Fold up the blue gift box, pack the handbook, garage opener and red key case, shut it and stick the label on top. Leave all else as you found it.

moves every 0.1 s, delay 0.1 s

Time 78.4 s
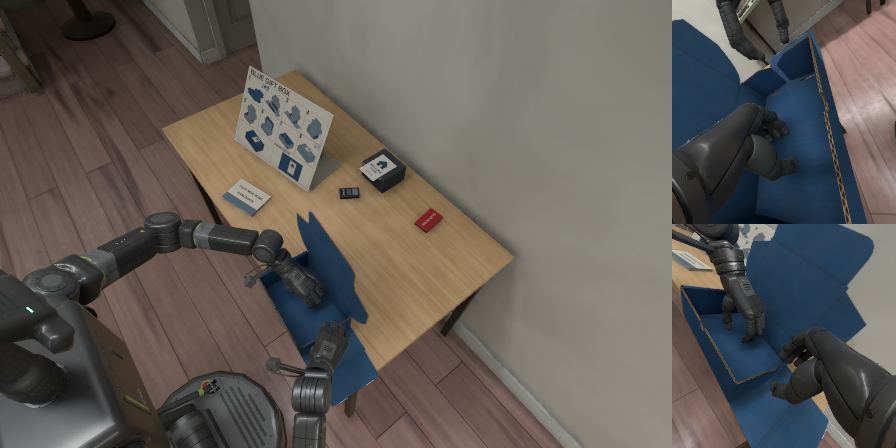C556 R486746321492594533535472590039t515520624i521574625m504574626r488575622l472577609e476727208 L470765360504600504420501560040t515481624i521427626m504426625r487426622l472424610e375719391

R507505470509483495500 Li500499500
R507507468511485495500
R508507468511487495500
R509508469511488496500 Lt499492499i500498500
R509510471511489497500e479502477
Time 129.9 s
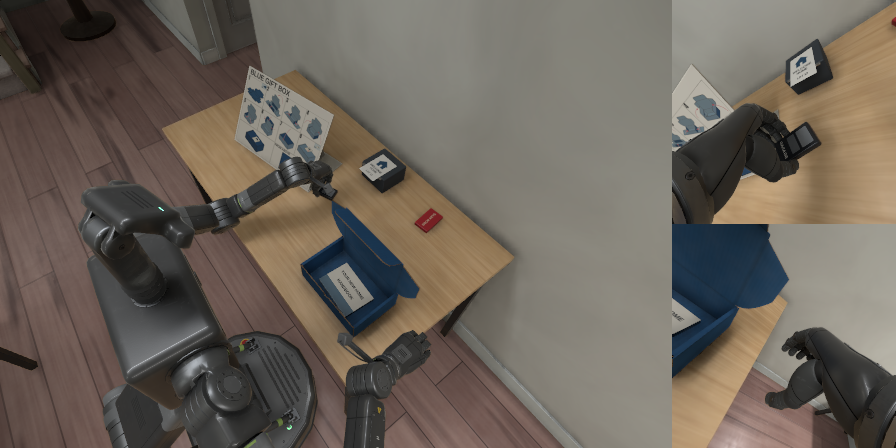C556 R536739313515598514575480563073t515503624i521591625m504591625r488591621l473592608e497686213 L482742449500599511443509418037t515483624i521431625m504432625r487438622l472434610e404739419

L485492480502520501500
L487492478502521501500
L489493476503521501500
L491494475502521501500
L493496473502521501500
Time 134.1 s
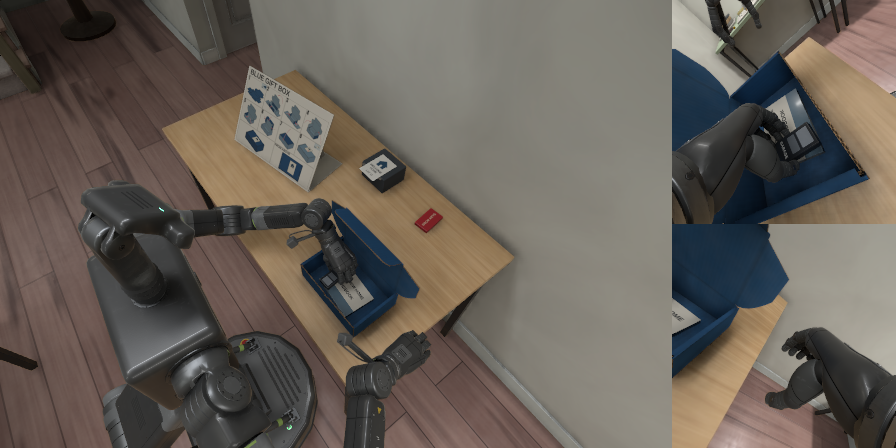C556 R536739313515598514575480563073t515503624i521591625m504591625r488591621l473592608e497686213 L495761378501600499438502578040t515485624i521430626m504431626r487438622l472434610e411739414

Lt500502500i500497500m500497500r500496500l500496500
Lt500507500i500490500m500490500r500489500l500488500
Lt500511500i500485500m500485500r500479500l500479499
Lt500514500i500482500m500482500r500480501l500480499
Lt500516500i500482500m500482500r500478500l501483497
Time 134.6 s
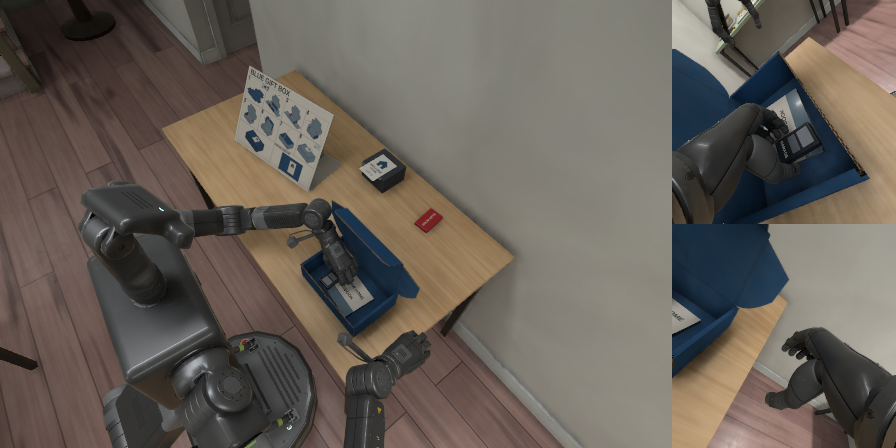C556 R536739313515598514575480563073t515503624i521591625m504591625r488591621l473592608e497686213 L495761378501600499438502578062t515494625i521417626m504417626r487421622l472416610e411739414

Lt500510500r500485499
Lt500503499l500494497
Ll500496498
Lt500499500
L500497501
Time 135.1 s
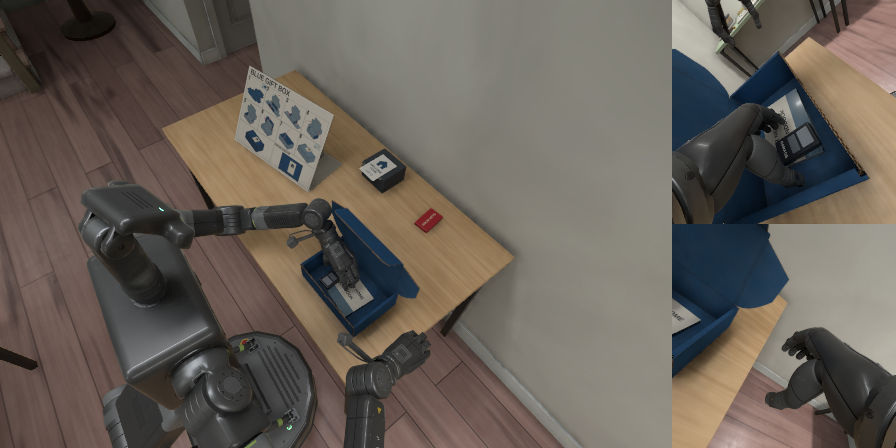C556 R536739313515598514575480563073t515503624i521591625m504591625r488591621l473592608e497686213 L495761378501600499438502578087t515504624i521402626m504402626r487402621l473405607e411739414

L499494500501500500500
L499488500502500498500
L498481499504500495500
L497472499507500491500
L495463497510500487500e499496505
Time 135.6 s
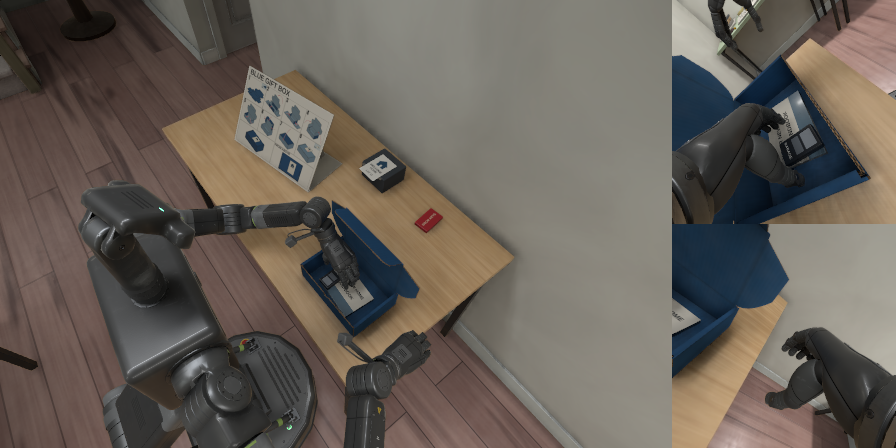C556 R536739313515598514575480563073t515503624i521591625m504591625r488591621l473592608e497686213 L495756378505600503438501578087t515504625i521402626m504402626r487402621l473404607e412738416

L489461500510500487500
L481464506508500489500
L473474518505500493500
L466486531
L463496541
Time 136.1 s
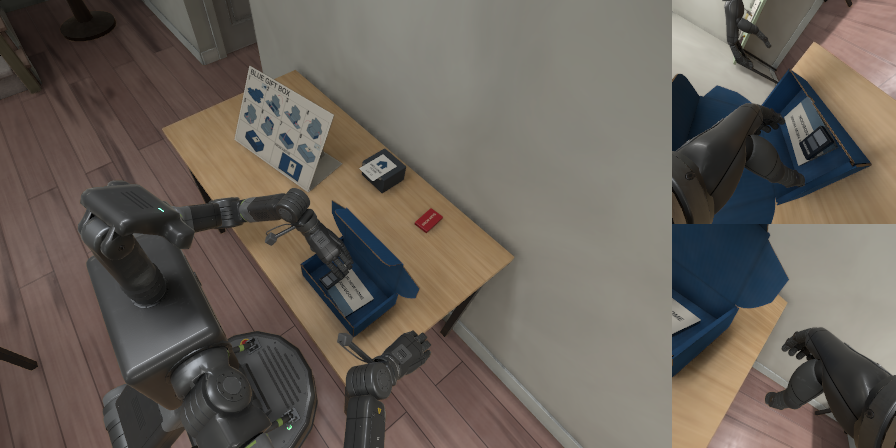C556 R536739312515598514575479563073t515503624i521591625m504591625r488591621l473592608e497686213 L490741381522596516438501578087t515504625i521402626m504402626r487402621l473404607e407736421

L463501545
L468501547e454492517
L474501548
L483500550
L491499553
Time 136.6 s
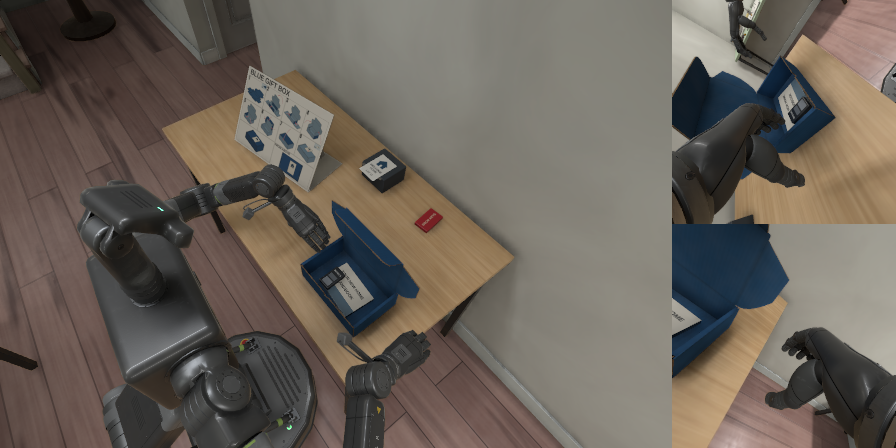C556 R536739313515598514575479563073t515503624i521591625m504591625r488591621l473592608e497686213 L473740402523596516438502579087t515504625i521402626m504402626r487402621l473404607e385732430

L500499555
L506498557
L510497556
L511496557
L511496556
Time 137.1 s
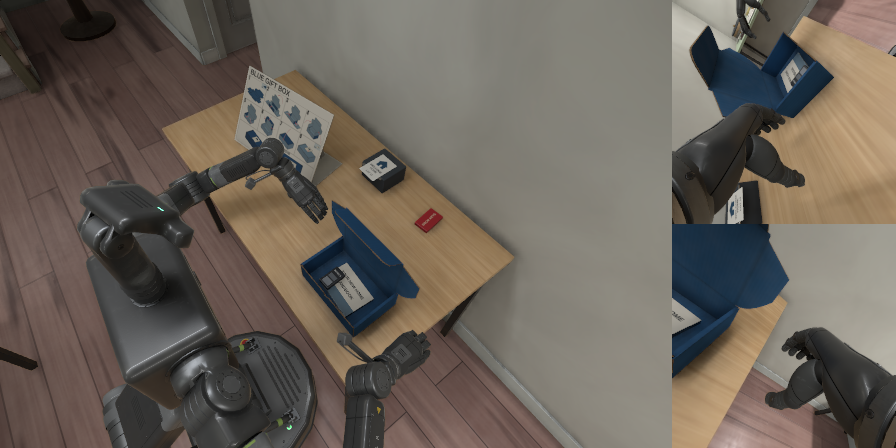C556 R536739313515598514575479563073t515503624i521591625m504591625r488591621l473592608e497686213 L473740431523596516438502579087t515504625i521402626m504402626r487402621l473404607e382724436

L511496555
L510497548
L507498536
L504498521
L501499509
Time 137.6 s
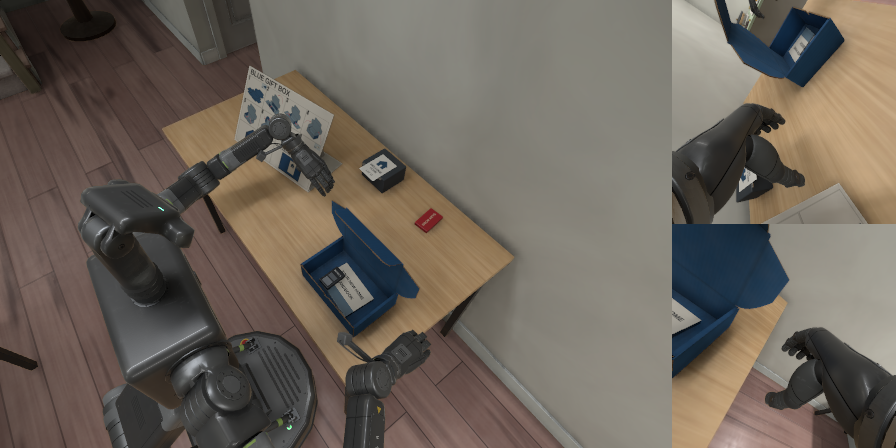C556 R536739313515598514575480563073t515503624i521591625m504591625r488591621l473592608e497686213 L478739453522596515438502579087t515504625i521402626m504402626r487402621l473404607e389719439

L500499502
hold
hold
hold
B500500499
B504501491
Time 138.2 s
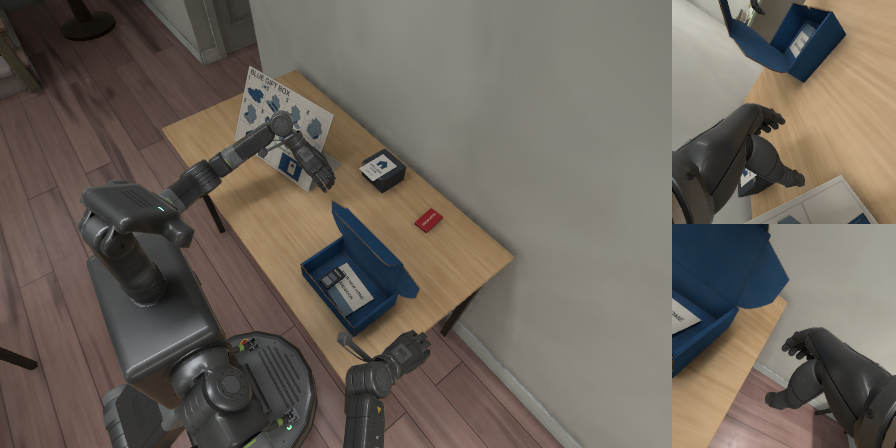C556 R536739313515598514575480563073t515503624i521591625m504591625r488591621l473592608e497686213 L478738455522596516438501579087t515504625i521402626m504402626r487402621l473404607e390718439

B510503477
B517504460
B523505447
B527506437
B529507431
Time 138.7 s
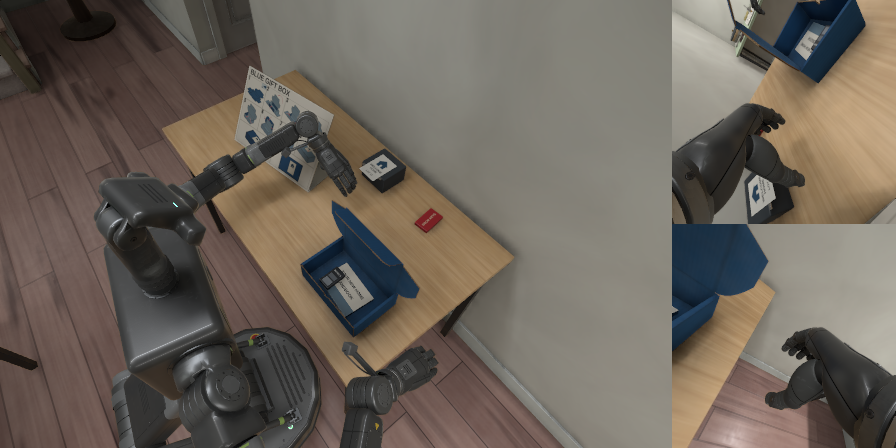C556 R540738302517598511582479553073t515503624i521591625m504591625r488591621l473592608e490686209 L501738451525596513449501586087t515504625i521402626m504402626r487402621l473404607e408718445

B529507430
B528506435
B525506441
B520505453
B513503468
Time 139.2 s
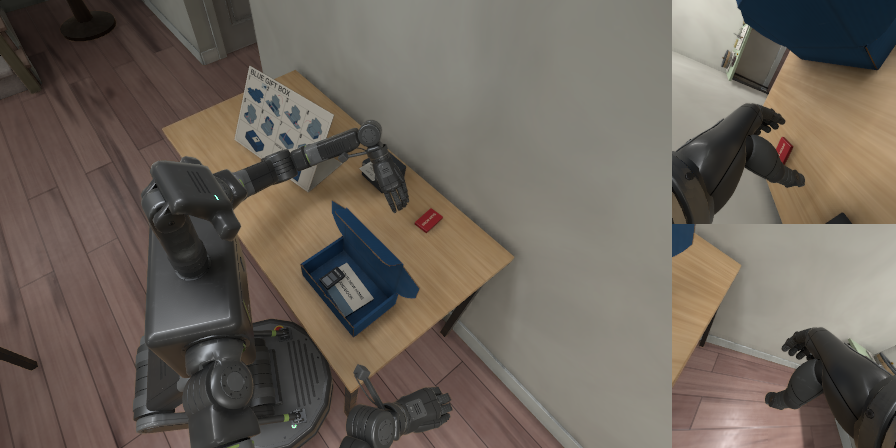C556 R544739280519598507593480531073t515503624i521591625m504591625r488591621l473592608e470686202 L543739434526596506472501596087t515504625i521402626m504402626r487402621l473404607e455718451

B506501485
hold
hold
hold
hold
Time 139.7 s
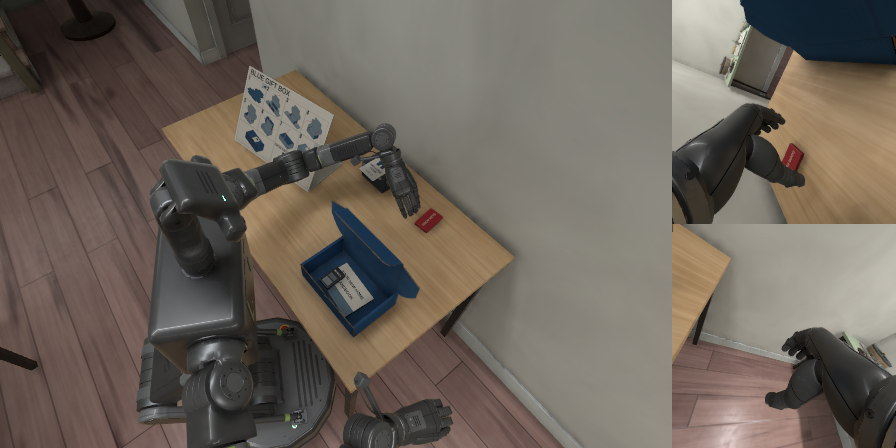C556 R543738277520598506594479528073t515503624i521591625m504591625r488591621l473592608e467685201 L546738431527596506474501597087t515504625i521402626m504402626r487402621l473404607e460718451

hold
hold
hold
hold
L503501500500498500500
L509504500499494501500
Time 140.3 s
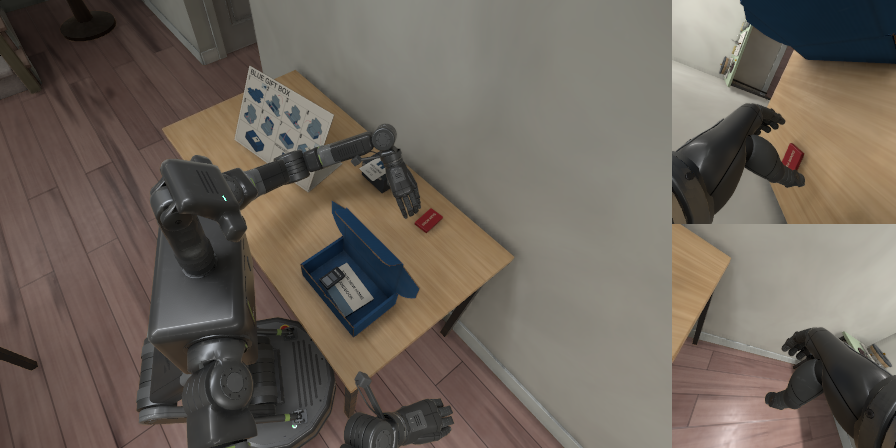C556 R544739277519598506594480528073t515503624i521591625m504591625r488591621l473592608e468686201 L547739431527596506474501596087t515504625i521402626m504402626r487402621l473404607e460718451

L517509499499489502500
L523513499499485503500
L527515498499483503500
L529516498498482503500
L529516498498482502500
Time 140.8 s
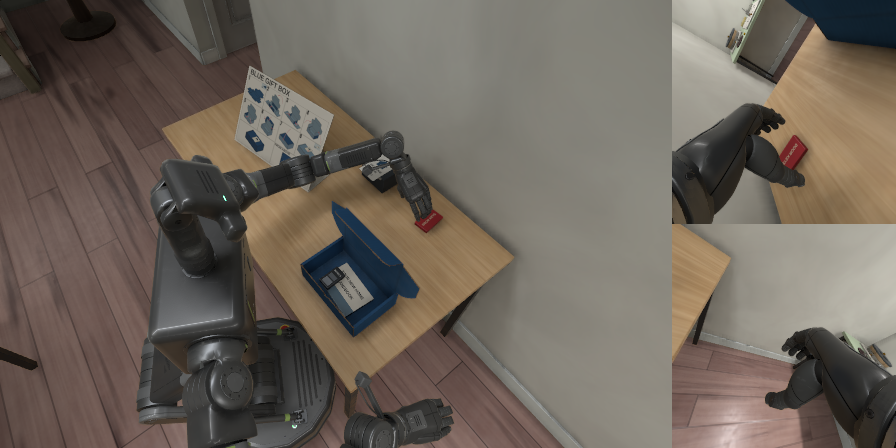C556 R544739277519598506594480528073t515503624i521591625m504591625r488591621l473592608e468686201 L557744431521597509454502589087t515504625i521402626m504402626r487402621l473404607e465719447

L529516498499482502500
L528518499499483502500
L524519499499485502500
L515519500499491501500
L506516500500496500500
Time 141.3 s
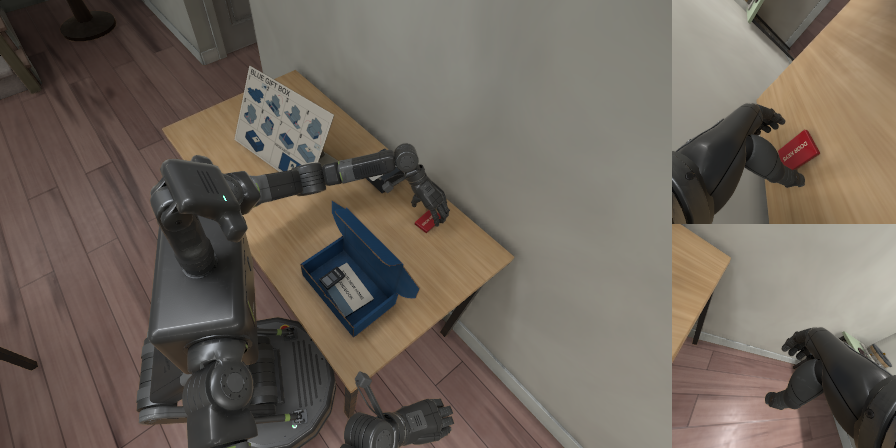C556 R544739277519598506594480528073t515503624i521591625m504591625r488591621l473592608e468686201 L570754430513598511431501572087t515504625i521402626m504402626r487402621l473404607e473720439

L500509501
hold
hold
hold
L499499500
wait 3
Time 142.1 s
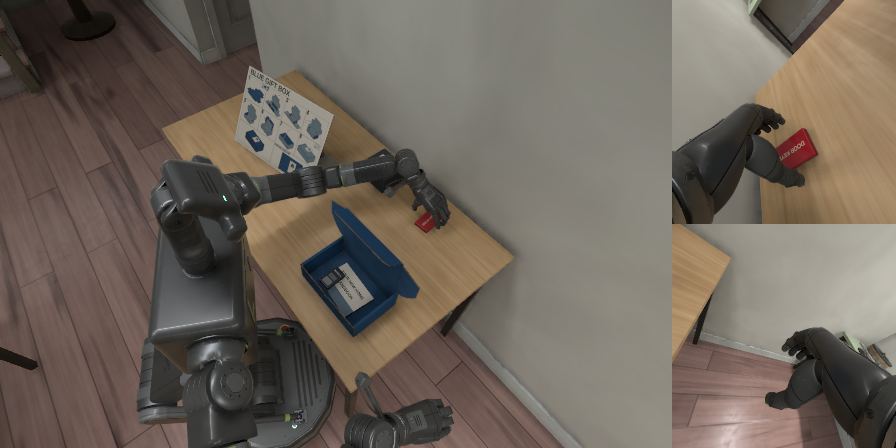C556 R544739277519598506594480528073t515503624i521591625m504591625r488591621l473592608e468686201 L571757430513598511430501571087t515504625i521402626m504402626r487402621l473404607e474721438

hold
L499506501500498500500t500496500i500503500m500504500r500506500l499505502
L499514501500497500500
L499520501500497500500m500504500r500506500l500506502
L499519501t500497500i500503500m500504500r500506500l500504500
L499512500t500496500m500504500r500506500l500502500
L499505500m500505500r500506500l499500499
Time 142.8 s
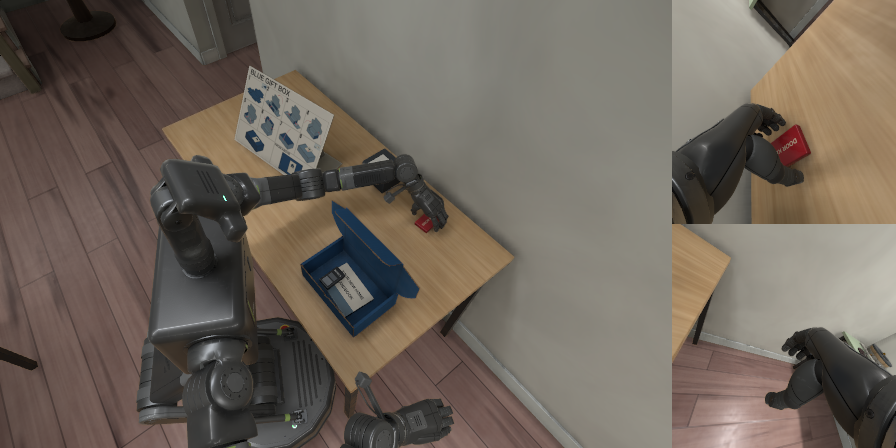C556 R544739277519598506594480528073t515503624i521591625m504591625r488591621l473592608e468686201 L571764431513598512428501569079t515500625i521405626m504407626r487409621l473414610e473723437

Lt500497500i500502500m500505500r500506500l499498499
Lt500497500i500502500m500505500r500505500l499497498
Lt500497500m500505500r500505500l499496498
Lt500497500i500502500m500505500r500505500l499492498
Lt500496500i500503500m500505500r500505500
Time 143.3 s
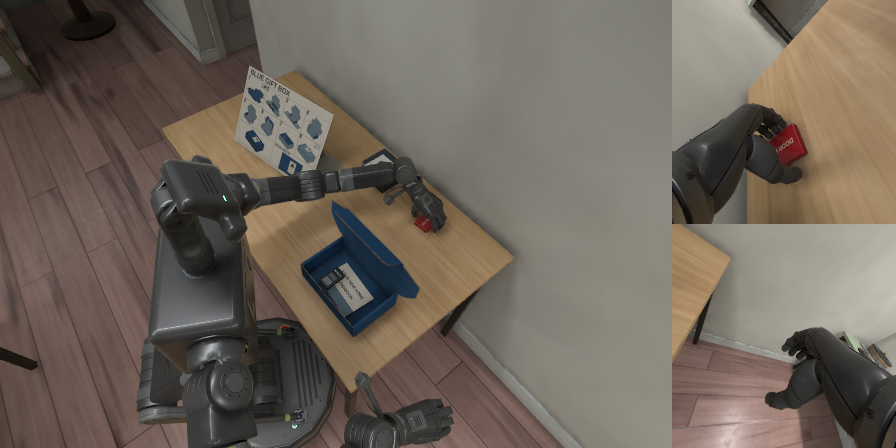C556 R544739277519598506594480528073t515503624i521591625m504591625r488591621l473592608e468686201 L571765430513598512428501569068t515495625i521409626m504415626r487419621l473417611e473724436

Lm500505500r500505500
Lt500496500i500502500m500506500r500505500
Lt500496500i500503500m500506500r500505500
Lt500496500m500506500r500505500
Lt500501500m500501500r500499500
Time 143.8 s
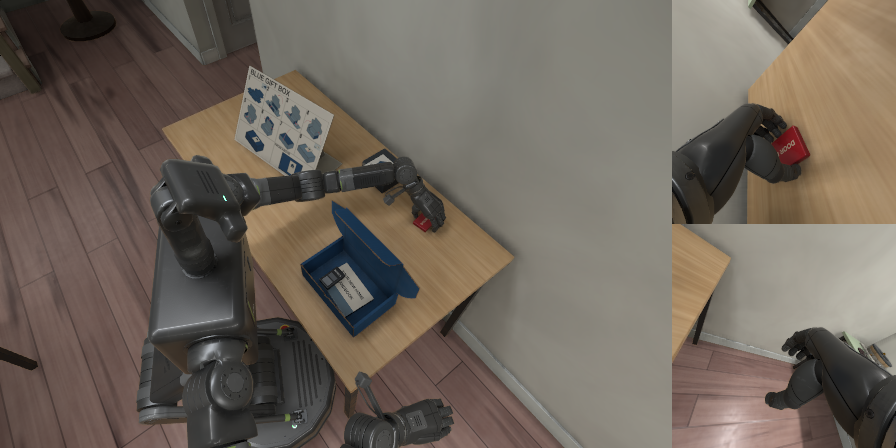C556 R544739277519598506594480528073t515503624i521591625m504591625r488591621l473592608e468686201 L571765430513598512428501569058t515491625i521412626m504423626r487425621l472410609e473724436

Li500503499m500500499
hold
Li500504500
L499497500i500505500
L499493500i500505500
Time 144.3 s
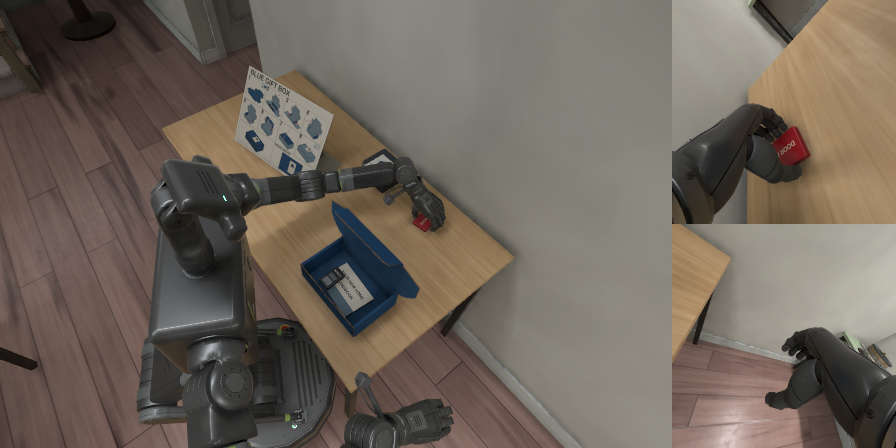C556 R544739277519598506594480528073t515503624i521591625m504591625r488591621l473592608e468686201 L571765430513598512428501569057t515492625i521417625m504423625r487424621l472410609e473724436

L499483500i500505500
L498470501i500505500
L489461501i500505500
L474458501i500505500
L460461501i500505500
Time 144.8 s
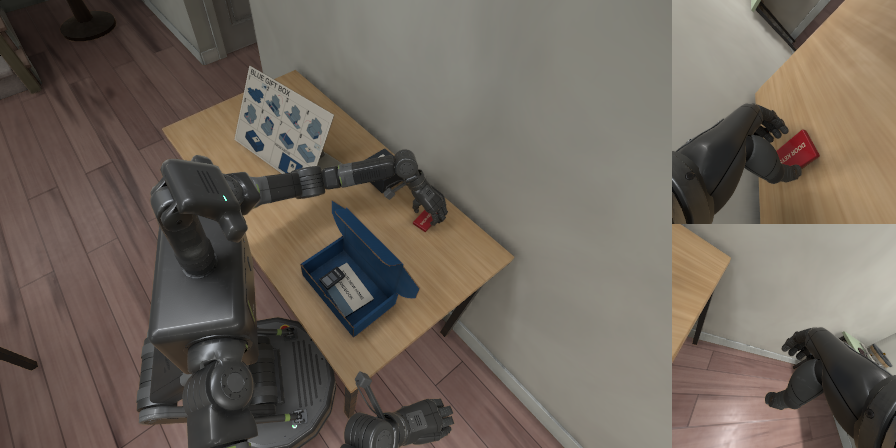C556 R544739277519598506594480528073t515503624i521591625m504591625r488591621l473592608e468686201 L568754430513598512428501569053t515492625i521425625m504423625r487424621l472410609e470721441

L453464501i500504500
L456471501i500504500
L466479501i500504500
L478487501i501504500
Li501504500
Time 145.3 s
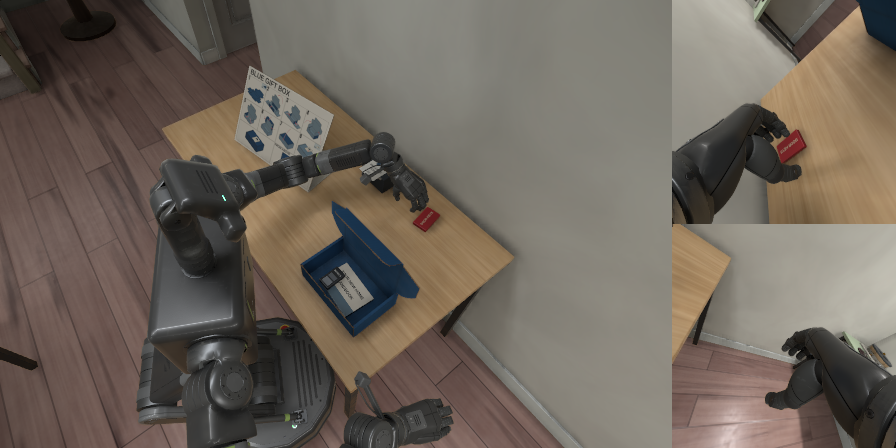C556 R543739277520598506594479528073t515503624i521591625m504591625r488591621l473592608e468686201 L551740431514598512428501569050t515492625i520431625m504423625r487424621l472410609e458721450

L497498500i500504500
Li500504500
Li500505500
Li500505500
Li500505500
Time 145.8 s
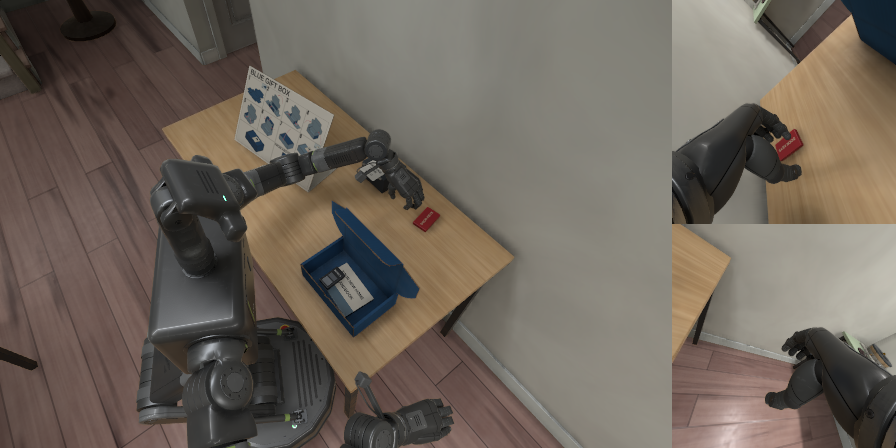C556 R544739277519598506594480528073t515503624i521591625m504591625r488591621l473592608e468686201 L548738431513598512428501569046t515492625i521438625m504423625r487424621l472410609e456721451

Li500505500 B496497507
Li500505500 B490492520
Li500505500 B483486536
Li500505500 B476480550
Lt500497499i500501499 B471475562
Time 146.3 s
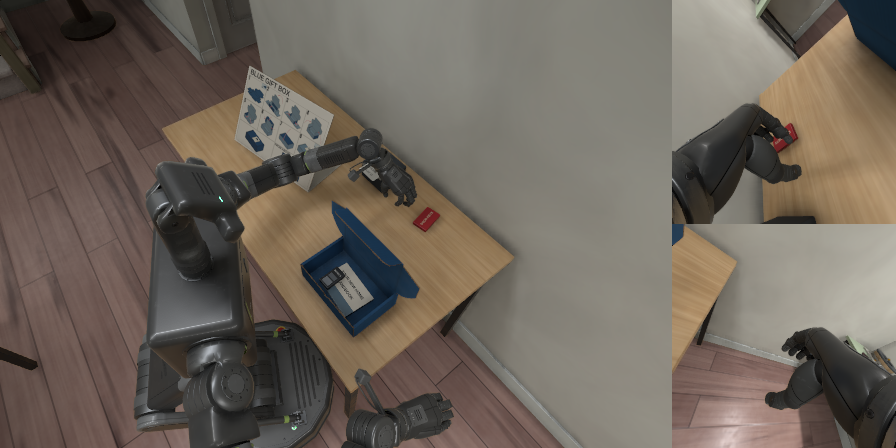C556 R544739280519598507592480533073t515503624i521591625m504591625r488591621l473592608e472686200 L540739434512598512424501565043t515492625i521445626m504423625r487424621l472410609e447721449

Lt500488499i499504498m500503500r500501500 B468472568
Lt500496500i500502500m500504500r500504500l500504500 B466470573
Lt500494500m500505500r500505500 B466469573
Lt500495500m500505500r500505500l500504500 B469472568
Lm500505500r500505500l500505500 B472475562
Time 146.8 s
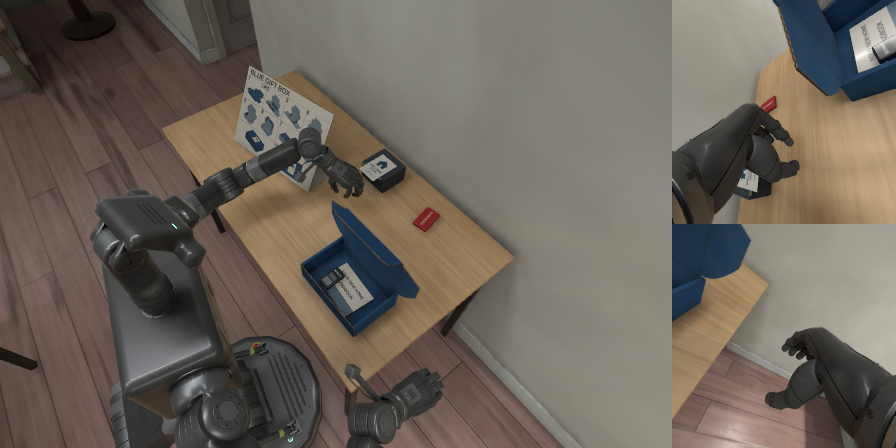C556 R540738292517598512581479555073t515503624i521591625m504591625r488591621l473592608e490686197 L498738440509598515410501544032t515485624i521449625m504427625r487427621l472414609e405721432

Lt500495500m500505500r500505500l500505500 B477480550
Lt499495500m500505500r500505500l500505500 B483485537
Lt499495500m500505500r500505500l500505500 B490491522
Lt500495500m500505500r500505500l500505500
Lt500495500m500505500r500505500l500505500
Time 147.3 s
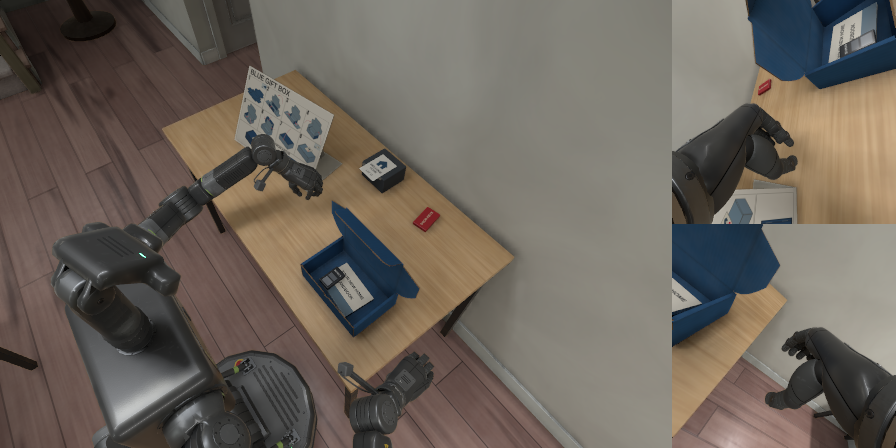C556 R536738299515598515570479568073t515503624i521591625m504591625r488591621l473592608e504686198 L470738438506598517404501528019t515476624i521449625m504436625r487436621l472422609e379721415

Lt500495500m500505500r500505500l500505500
Lt500495500m500505500r500505500l500505500
Lt500495500m500505500r500505500l500505500
Lt500495500m500505500r500505500l500505500
Lt500495500m500505500r500505500l500505500
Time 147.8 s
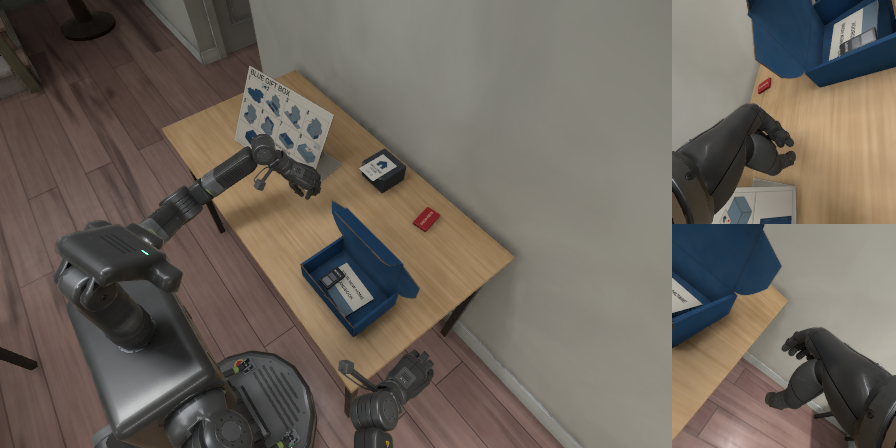C556 R537739300514598514570480568073t515503624i521591625m504591625r488591621l473592608e504686198 L470739439506598517404501528009t515469624i521449625m504443625r487443621l472429609e380721415

Lt500495500m500505500r500505500l500505500
Lt500495500m500504500l501505500
Lt500495500l501506500
Lt500495500l500505500
L500499496t500495500l500505500
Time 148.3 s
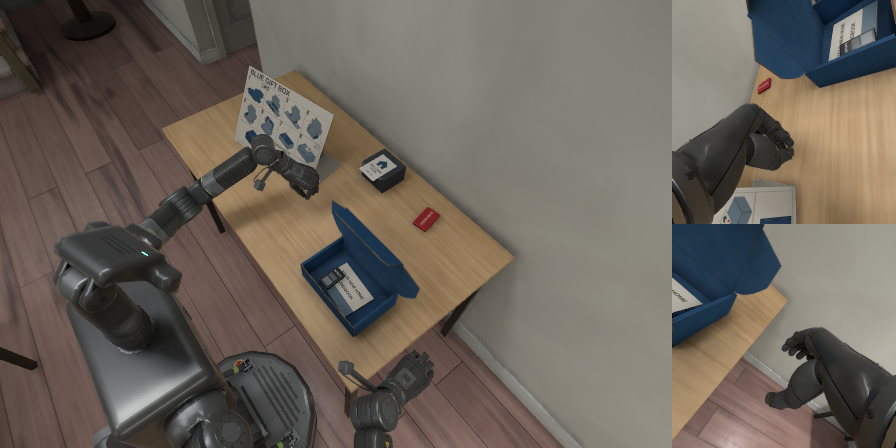C556 R536739300514598514571480568073t515503624i521591625m504591625r488591621l473592608e503686198 L470738439506598517404501528000t515462624i521449625m504449625r487449621l472437609e380721415

L500500487500499499500t500496498i500503499m500501499l500507500
L501501474501498498500t501489496i499507498m500503499l500507500
L503502458502496498500t502485494i499509496m501504498
L504503445502495497500t501495499i499504499m500501500
L505503438501495497500t501498500i500503499
